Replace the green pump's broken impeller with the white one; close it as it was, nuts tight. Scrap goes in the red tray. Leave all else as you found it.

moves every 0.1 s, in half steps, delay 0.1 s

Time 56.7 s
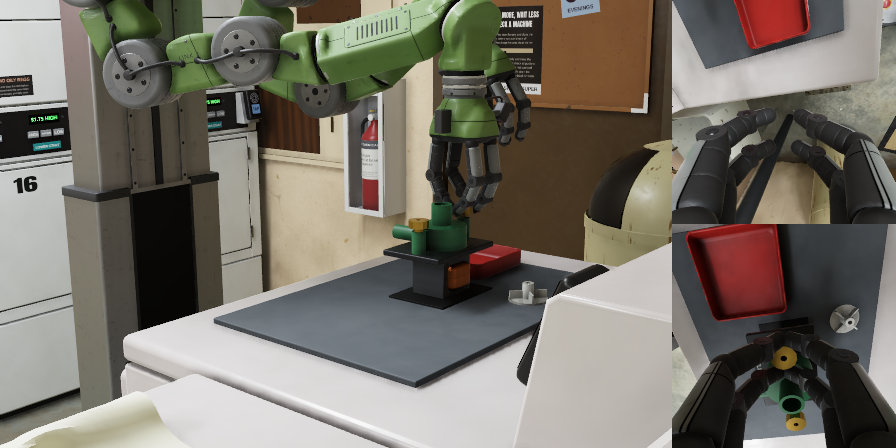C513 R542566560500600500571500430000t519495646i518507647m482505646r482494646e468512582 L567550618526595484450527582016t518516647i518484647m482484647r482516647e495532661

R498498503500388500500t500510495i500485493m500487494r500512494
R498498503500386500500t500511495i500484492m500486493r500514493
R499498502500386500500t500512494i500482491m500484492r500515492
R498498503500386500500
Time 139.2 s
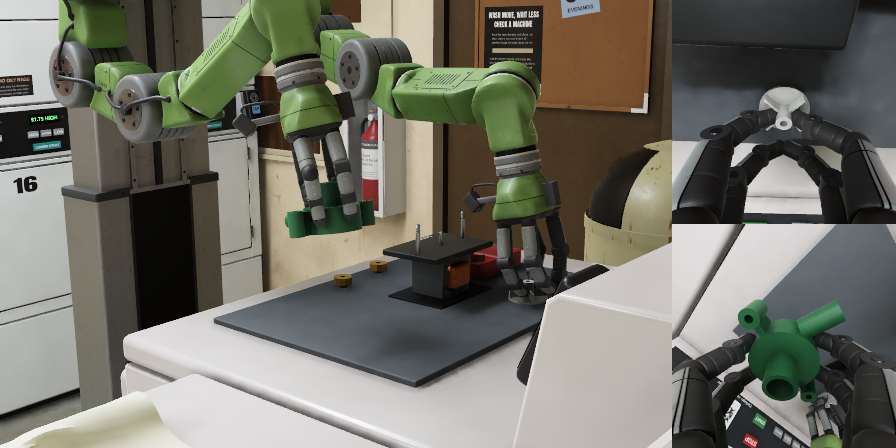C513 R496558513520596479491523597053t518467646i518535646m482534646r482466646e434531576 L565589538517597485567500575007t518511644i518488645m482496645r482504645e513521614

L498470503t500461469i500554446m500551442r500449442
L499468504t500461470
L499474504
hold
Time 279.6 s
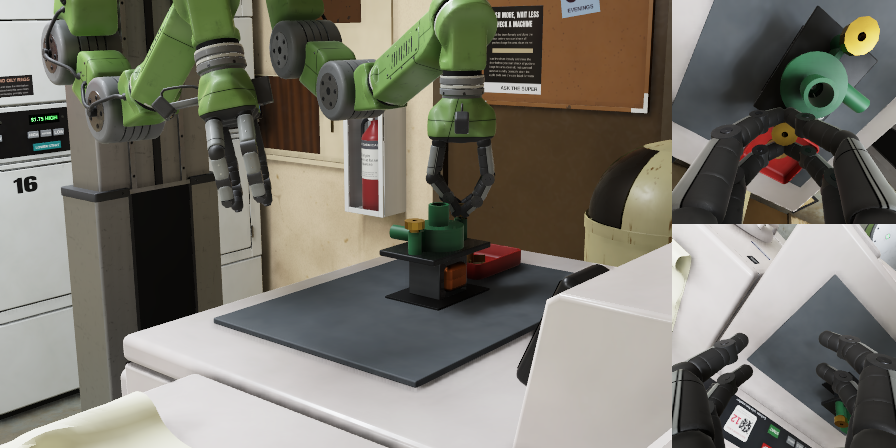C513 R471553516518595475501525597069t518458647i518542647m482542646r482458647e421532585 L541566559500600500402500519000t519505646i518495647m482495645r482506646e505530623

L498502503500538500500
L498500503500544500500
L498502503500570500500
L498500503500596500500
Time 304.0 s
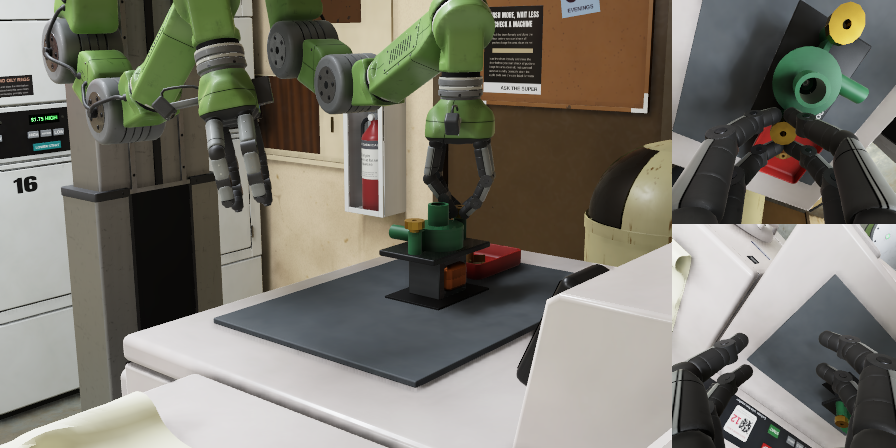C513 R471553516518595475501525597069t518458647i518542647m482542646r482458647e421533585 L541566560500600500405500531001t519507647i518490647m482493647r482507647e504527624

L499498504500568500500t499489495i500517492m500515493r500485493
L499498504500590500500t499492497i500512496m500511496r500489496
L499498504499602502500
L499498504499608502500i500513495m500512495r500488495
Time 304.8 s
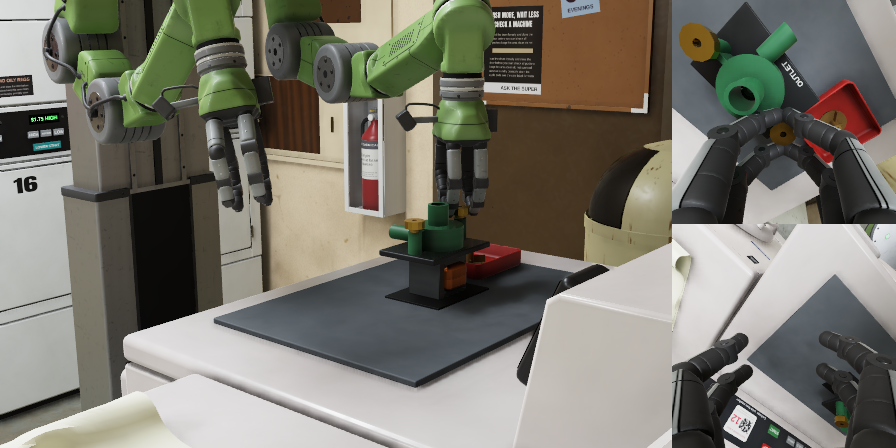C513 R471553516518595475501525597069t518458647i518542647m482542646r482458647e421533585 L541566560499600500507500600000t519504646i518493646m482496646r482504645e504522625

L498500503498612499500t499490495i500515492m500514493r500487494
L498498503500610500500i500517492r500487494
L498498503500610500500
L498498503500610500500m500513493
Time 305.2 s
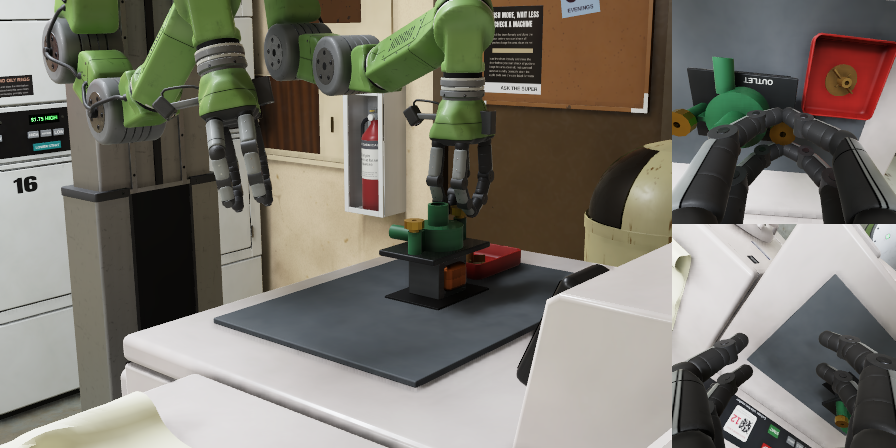C513 R471553516518595475501525597069t518458647i518542647m482542646r482458647e421533585 L541566560499600500570500572000t519504646i518493646m482497645r482503645e504519626

L496498505500610500500t499489495
L496498505500610500500
L496498505500610500500r500486493
L499498504498610499500m500514493
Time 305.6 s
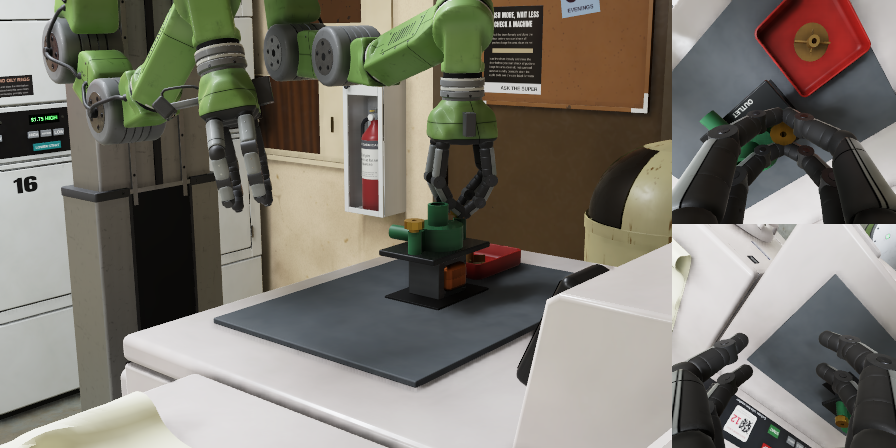C513 R471553516518595475501525597069t518458647i518542647m482542646r482458647e421533585 L541566560499600501600501501000t519502645i518495646m482498645r482504645e503516626

L499498504500610500500
L499498504500610500500
L499498504500610500500r500485492
L499498504500610500500
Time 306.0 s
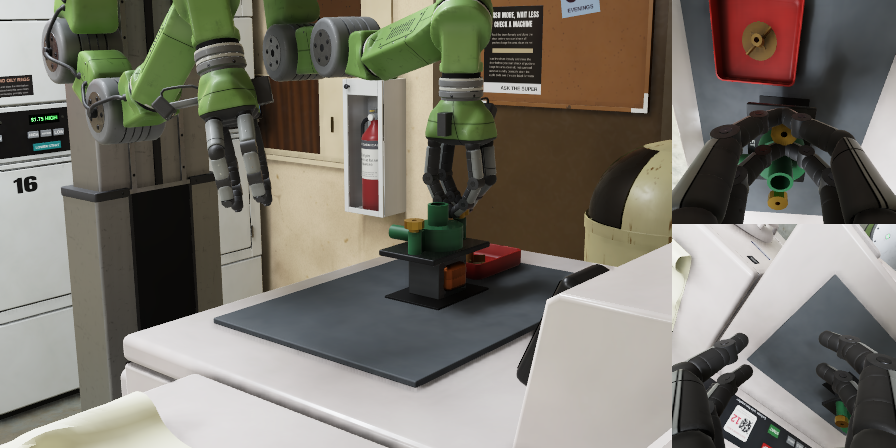C513 R471553516518595475501525597069t518458647i518542647m482542646r482458647e421533585 L541566560500600501571501430000t519501645i518495646m482498645r482504646e503512626

L499498504500610500500e500498500
L499498504498612499500i500515492r500484492
L499498504498610499500e500502500
L499500504500610500500
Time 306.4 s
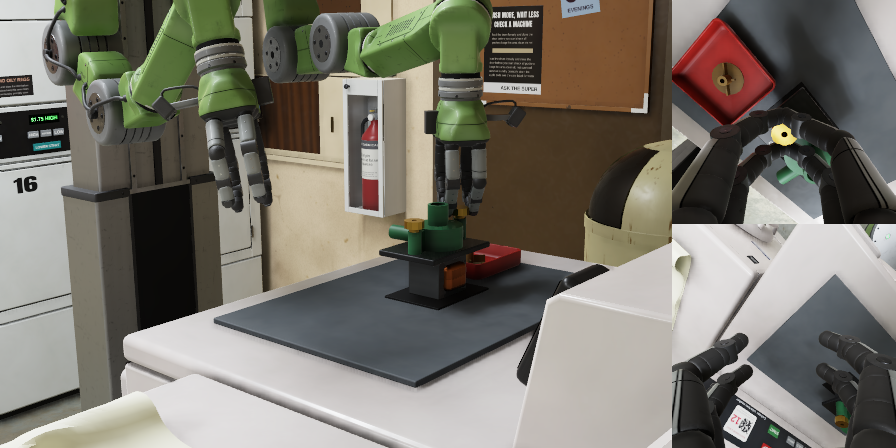C513 R471553516518595475501525597069t518458647i518542647m482542646r482458647e421533584 L541566560500600500500500400000t519502646i518495646m482498645r482505646e503511627

L500500503500610500500e502500497
Re499494502 L499498502500610500500e502504497
L498498503500610500500
L499500504500610500500i500514493e501498498
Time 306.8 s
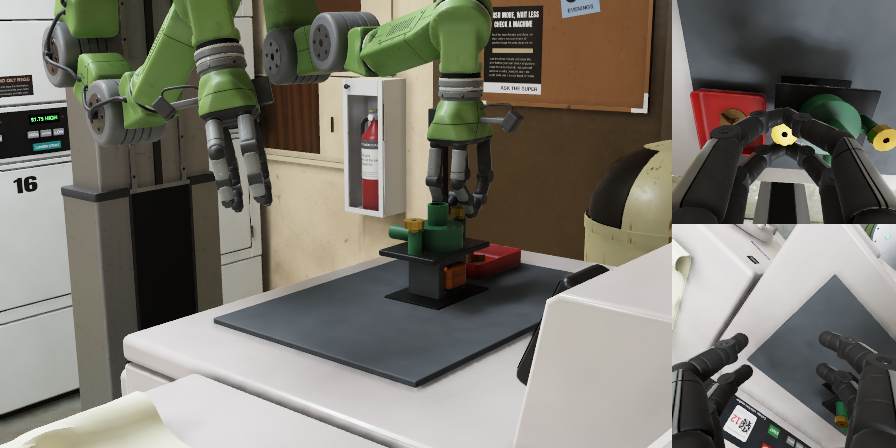C513 R471553516518595475501525597069t518458647i518542647m482542646r482458647e421533584 L541566560500600500429500430000t519502646i518496645m482498645r482505646e503511627

L499500504500604500500m500513493
L498498503500566500500
L498498503500526500500r500484492
hold
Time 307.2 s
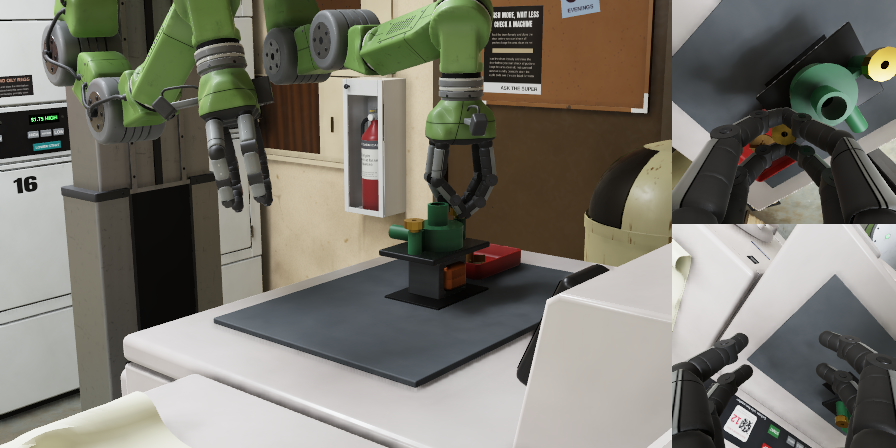C513 R471553516518595475501525597069t518458647i518542647m482542646r482458647e421532585 L541566560500600500401500489000t519502645i518496645m482498645r482505646e503510627

Li500514493
Lm500512494r500485493
L499496504t499497498i500508496m500507496r500491495
L499494504t499506500i500498499m500496500r500502499
L499486504t499512501i500491501m500489501r500509500
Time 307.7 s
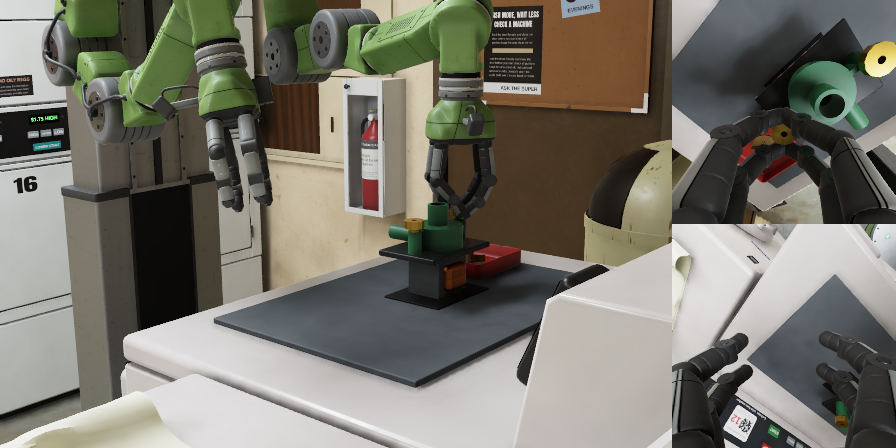C513 R471553516518595475501525597069t518458647i518542647m482542646r482458647e421532585 L541566560500600500400500491000t519501645i518496646m482498645r482504646e503509627

L499476504498496499500t499513501i500489501m500487501r500511501
L499476504498472499500t499511501i500490501m500487501r500511501
L498488503500444500500t500505501i500495501m500494501r500505501
L499496502500414500500t500501501i500499501m500499501r500501501
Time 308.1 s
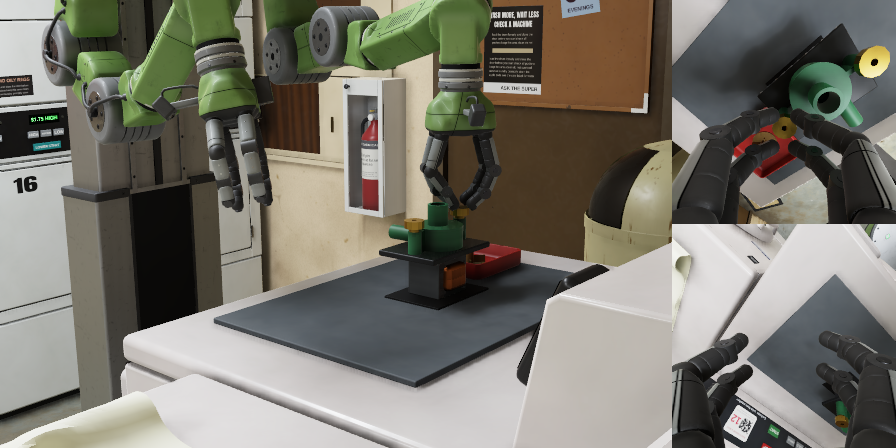C513 R471552516518595475501525597069t518458647i518542647m482542646r482458647e421532585 L541563560500600500402500478014t518516646i518485646m482485646r482515646e503509627

L500498500500394500500t500498500i500501500r500499500
L502500501500384500500
L500498503500382500500
L499498504500382500500
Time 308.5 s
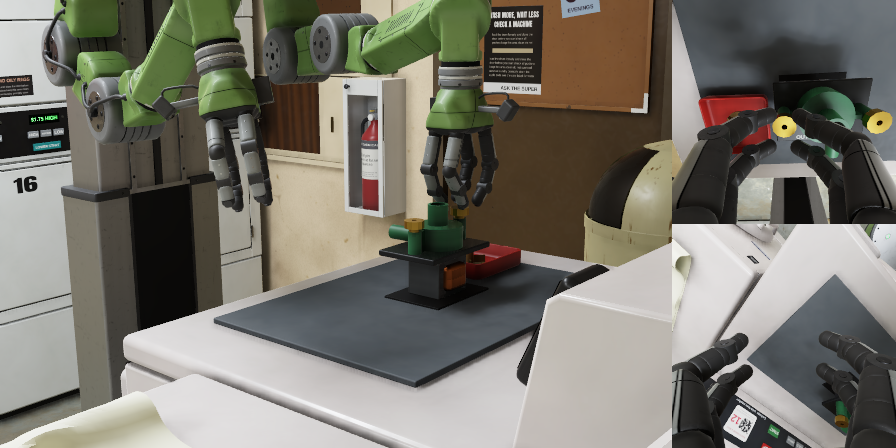C513 R471553516518595475501525597069t518458647i518542647m482542646r482458647e421532585 L541563560500600500435500424014t518515647i518485647m482485647r482515647e503512626

L498498503500382500500
L498498503500382500500
L499500502500382500500
L502500501500382500500
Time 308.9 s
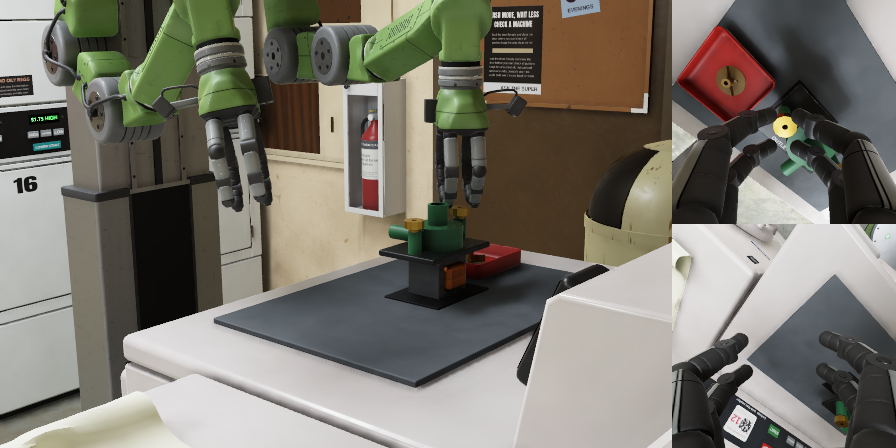C513 R471552516518595475501525597069t518458647i518542647m482542646r482458647e421532585 L541562560500600500514500401013t518514646i518485647m482485647r482515646e503516626

L500498503500382500500
L498498503500382500500
L498498503500382500500
L499498502500382500500e504506495
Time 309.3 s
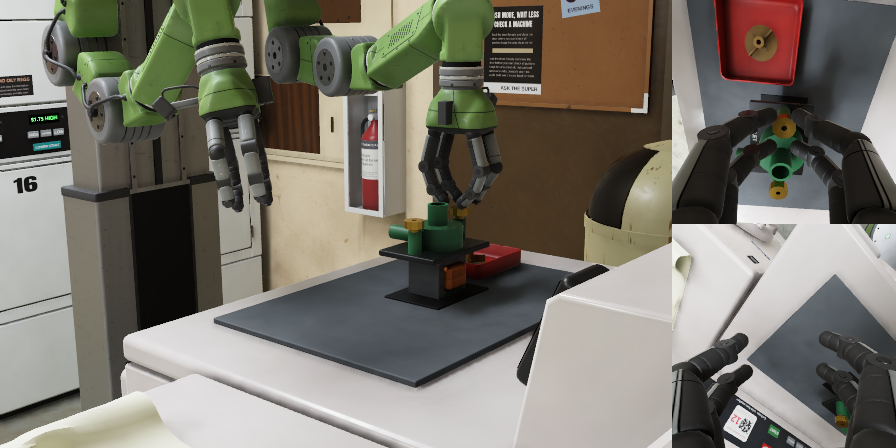C513 R471553516518595475501525597069t518458647i518542647m482542646r482458647e421532585 L541563560500600500584500446013t518514646i518485647m482485647r482515646e504521625

L500498503500382500500
L500500503500382500500e504502495
L499500502500382500500e502500497
L499498502500382500500e502498497
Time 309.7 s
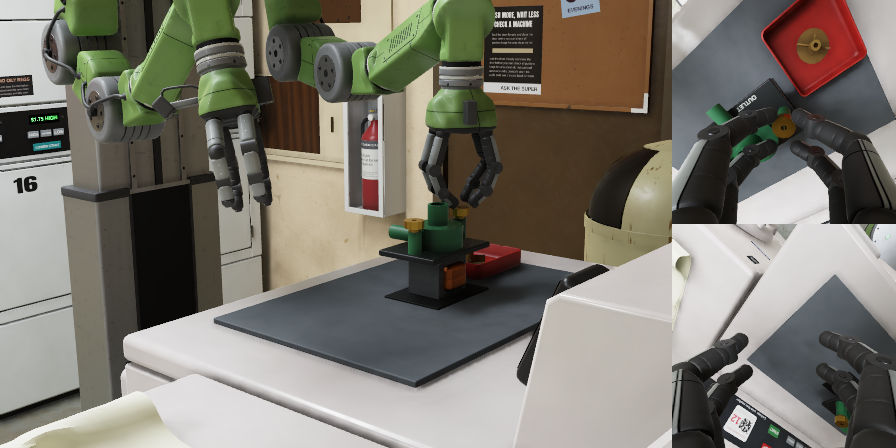C513 R471553516518595475501525597069t518458647i518542647m482542646r482458647e421532585 L541563560500600500596500527013t518514646i518485647m482485647r482515646e504523624

L498498503500382500500e501500498
L499498504500382500500e503500500
L500498503500382500500e503500500
L500498503500382500500e503500500
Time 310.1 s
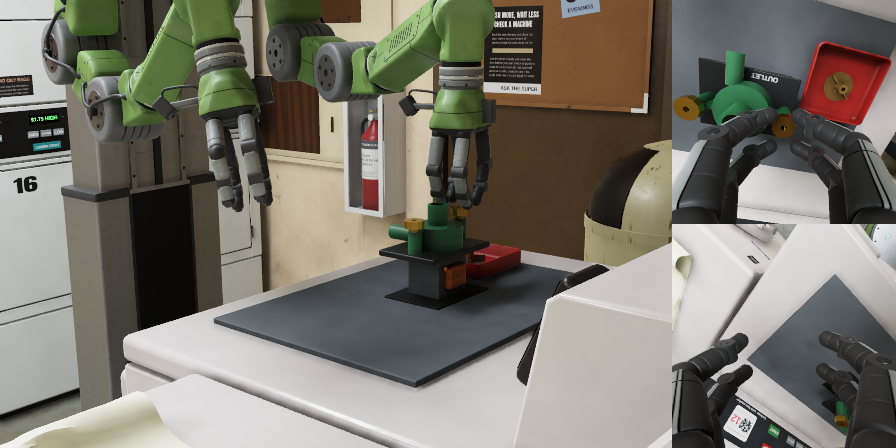C513 R471552516518595475501525597069t518458647i518542647m482542646r482458647e421532585 L541563560500600500543500590013t518514646i518485647m482485647r482515646e504522624

L500498503500382500500e500502500
L499498502498382499500e500502500
L498500503498382499500e500502500
L498504503500382500500
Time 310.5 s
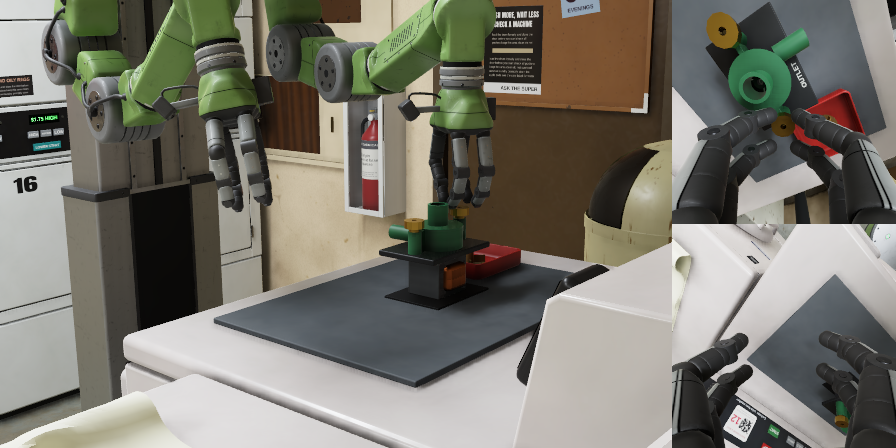C513 R471553516518595475501525597069t518458647i518542647m482542646r482458647e421532585 L541563560500600500461500592013t518514646i518485647m482485647r482515646e504523624

L498510503500386500500
L500514503500404500500
L500516503500430500500
L500510503500462500500
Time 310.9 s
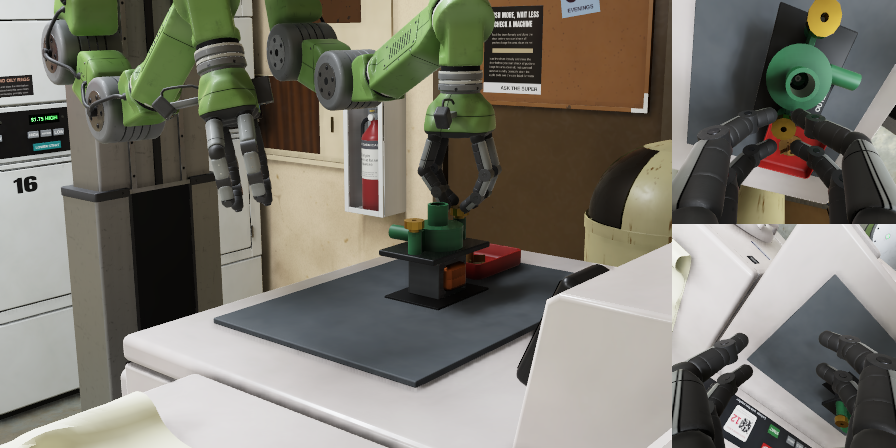C513 R471553516518595475501525597069t518458647i518542647m482542646r482458647e421532585 L541564560500600500407500537013t518514646i518485647m482485647r482515646e505526624

L499502502498486499500
L498500503
hold
Lt500498500i500503500m500504500r500498500
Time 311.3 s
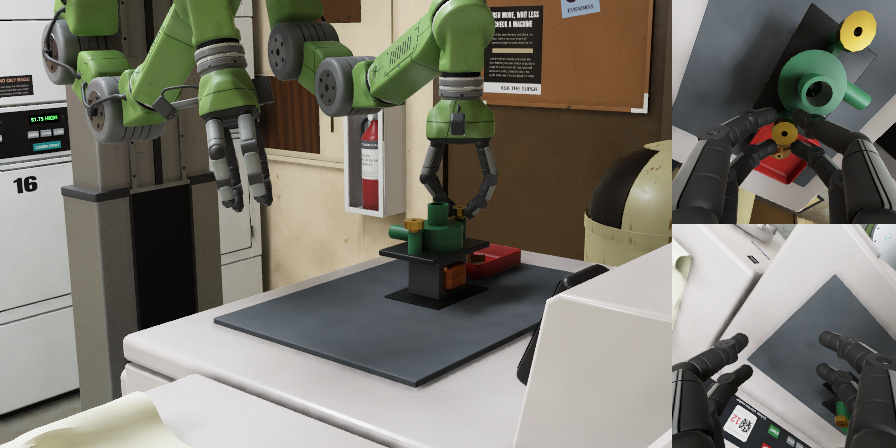C513 R471553516518595475501525597069t518458647i518542647m482542646r482458647e421532585 L541566560500600500402500520013t518514646i518485647m482485647r482515646e504528624

Lt500495500i500505500m500506500r500495500
L500498503500502500500
L498498503500504500500t500495500i500505500m500506499r500495500
L498498503500506500500t500495500i500505500m500506500r500495500
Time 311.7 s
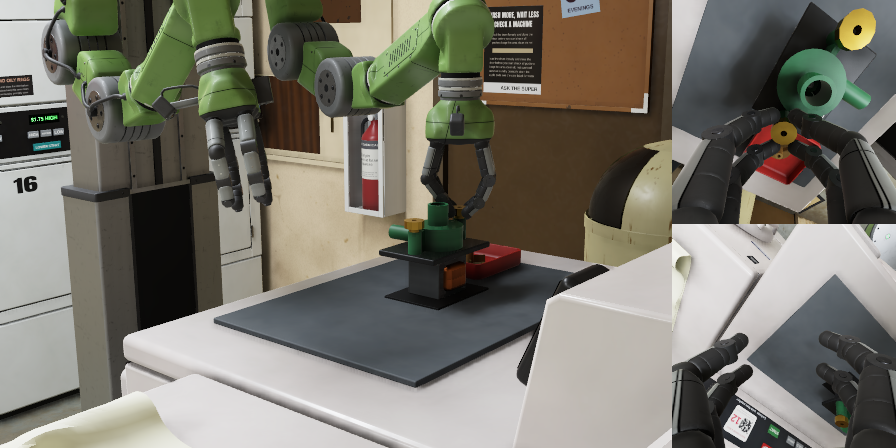C513 R471553516518595475501525597069t518458647i518542647m482542646r482458647e421532585 L541566560500600500402500521006t518511647i518489647m482490647r482511647e504528624

L498498503500508500500t500495500i500501500m500505500r500495500
L499498504500512500500t500495500r500495500
L499500504500518500500t500496497i500508496m500506496r500494497
L499500504500526500500t500493496i500514494m500512494r500490495
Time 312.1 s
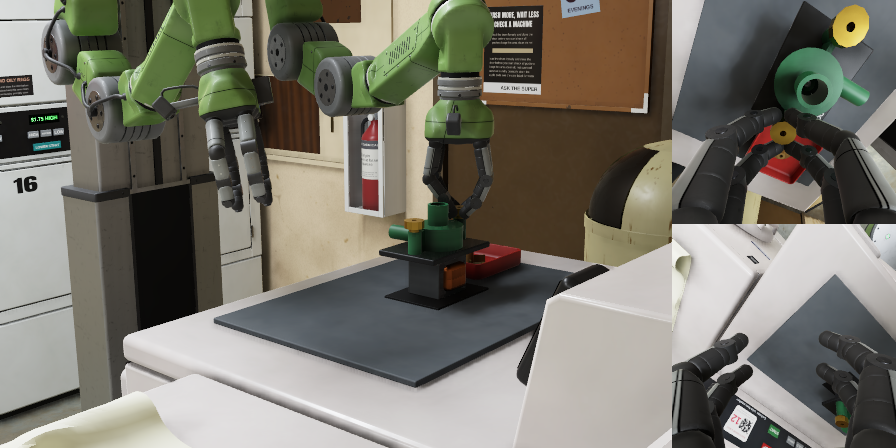C513 R471553516518595475501525597069t518458647i518542647m482542646r482458647e421532585 L541566560500600500404500527001t518507647i518489647m482493648r482507647e504528624

L500500503500546500500t500491495i500517493m500514493r500487493
L500498503500568500500t500491496i500516494m500515493r500486494
L499496504500588500500t500492497i500513495m500513494r500488495
L498498503499602502500
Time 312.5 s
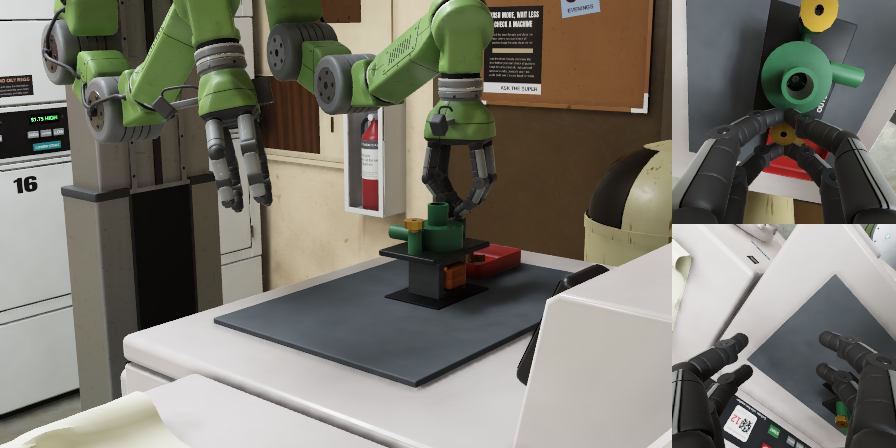C513 R471553516518595475501525597069t518458647i518542647m482542646r482458647e421532585 L541566560500600500417500556000t519505646i518494646m482497646r482504645e504527624

L498498503500608500500i500514494r500490495
L498498503500608500500t499491496i500515493m500512494r500488494
L498498503500610500500t499490495i500517492m500514493r500486493
L498498503500610500500t499489495
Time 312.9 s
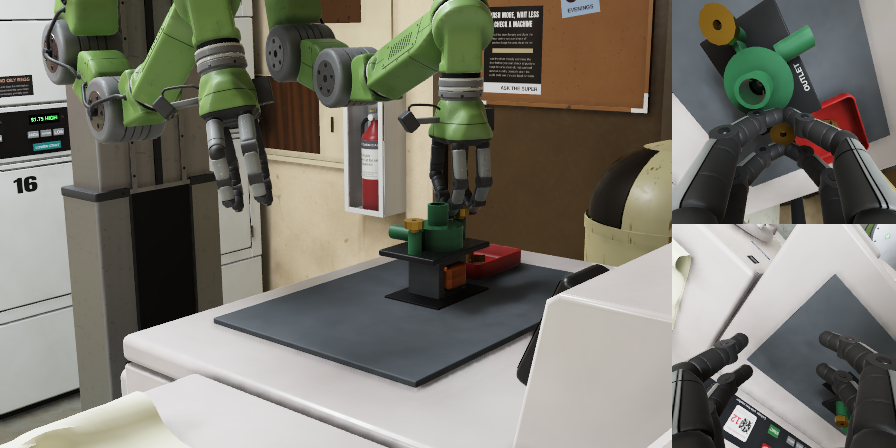C513 R471553516518595475501525597069t518458647i518542647m482542646r482458647e421532585 L541566560500600500477500597000t519505646i518493647m482498645r482504646e504524625

L498498503500610500500i500518491
L498500503500610500500m500516492r500485492
L498498503501608498500
L498498503501608498500
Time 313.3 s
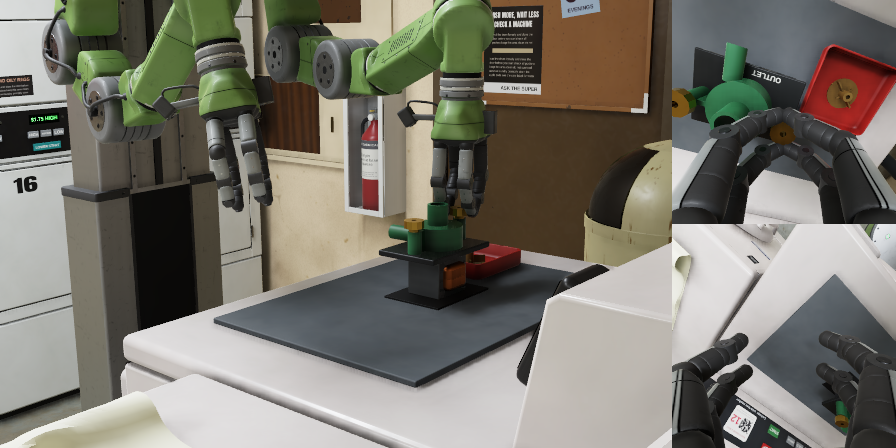C513 R471553516518595475501525597069t518458647i518542647m482542646r482458647e421532585 L541566560499600500553501585000t519504646i518494647m482497646r482504646e504521626

L496498505500608500500
L496498505500608500500
L499498504500608500500
L498498503500606500500
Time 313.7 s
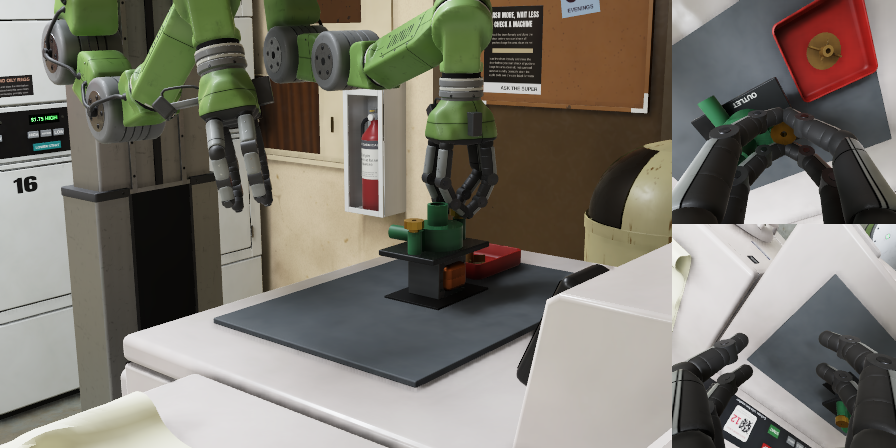C513 R471553516518595475501525597069t518458647i518542647m482542646r482458647e421532585 L541566560500600500597500523000t519504646i518494647m482498645r482505646e503518626

L499498504500594500500
L499498504500578500500
L499498504500560500500
L499498504500544500500
